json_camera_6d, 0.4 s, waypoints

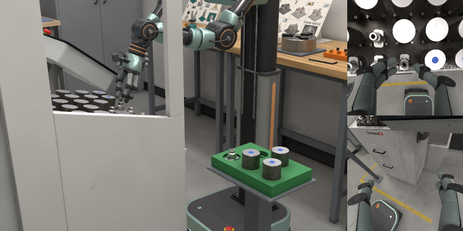R -191 -235 2182, -27 81 -52, -90 -1 44, 126, tips 0 -75 146, 12 74 147, -12 74 147. L -177 -67 1593, -34 94 10, -50 -27 82, 33, tips 0 26 145, 12 -25 147, -12 -24 146. Base. Camera 620, -3 -94 -35
{"right": {"position": [-0.191, -0.235, 2.182], "rotation": [-0.352, -0.587, -0.729, -0.897, -0.011, 0.442], "gripper": 0.126, "thumb": [0.000, -0.075, 0.146], "index": [0.012, 0.074, 0.147], "middle": [-0.012, 0.074, 0.147]}, "left": {"position": [-0.177, -0.067, 1.593], "rotation": [-0.797, -0.233, -0.558, -0.499, -0.267, 0.824], "gripper": 0.033, "thumb": [0.000, 0.026, 0.145], "index": [0.012, -0.025, 0.147], "middle": [-0.012, -0.024, 0.146]}, "base": [0.000, 0.000, 0.000]}

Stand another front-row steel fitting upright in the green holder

{"right": {"position": [-0.191, -0.235, 2.182], "rotation": [-0.352, -0.587, -0.729, -0.897, -0.011, 0.442], "gripper": 0.126, "thumb": [0.000, -0.075, 0.146], "index": [0.012, 0.074, 0.147], "middle": [-0.012, 0.074, 0.147]}, "left": {"position": [-0.182, -0.038, 1.600], "rotation": [-0.796, -0.233, -0.558, -0.499, -0.268, 0.824], "gripper": 0.013, "thumb": [0.000, 0.017, 0.145], "index": [0.012, -0.015, 0.146], "middle": [-0.012, -0.015, 0.146]}, "base": [0.000, 0.000, 0.000]}
